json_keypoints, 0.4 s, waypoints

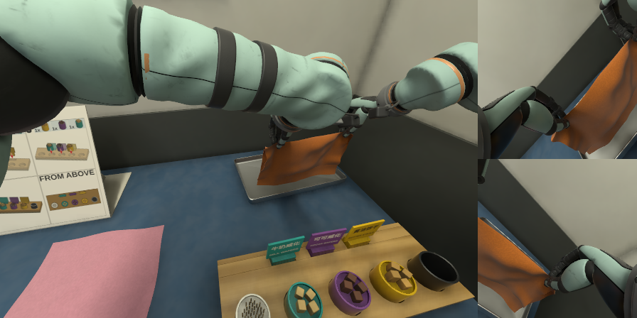R 684 -247 191, 20 5 -98, 96 21 20, 0, tips 16 30 105, 17 42 103, 4 41 101. L 625 -64 190, 19 4 -98, -96 -20 -20, 0, tips 15 -30 105, 18 -43 103, 4 -41 101. Base. Camera 265 4 411, 79 6 -61, 6 -100 -2
{"right": {"points": [660.3, -252.4, 308.7, 674.4, -249.1, 189.1, 693.5, -244.9, 193.1], "thumb": [15.9, 29.9, 105.5], "index": [17.3, 42.3, 102.8], "middle": [4.0, 41.2, 101.3]}, "left": {"points": [601.5, -68.2, 308.0, 615.0, -65.6, 188.3, 634.2, -61.5, 192.3], "thumb": [14.7, -30.5, 104.9], "index": [17.7, -42.7, 103.3], "middle": [4.3, -41.4, 101.4]}, "base": [0.0, 0.0, 0.000]}

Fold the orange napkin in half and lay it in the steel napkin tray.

{"right": {"points": [660.5, -252.5, 303.7, 674.6, -249.2, 184.2, 693.7, -245.0, 188.2], "thumb": [16.8, 37.2, 103.4], "index": [17.3, 40.7, 102.4], "middle": [4.0, 40.7, 101.4]}, "left": {"points": [601.6, -68.3, 303.1, 615.2, -65.7, 183.5, 634.3, -61.6, 187.4], "thumb": [15.8, -37.4, 102.8], "index": [17.4, -39.7, 102.1], "middle": [3.8, -40.9, 100.9]}, "base": [0.1, -0.1, 0.000]}
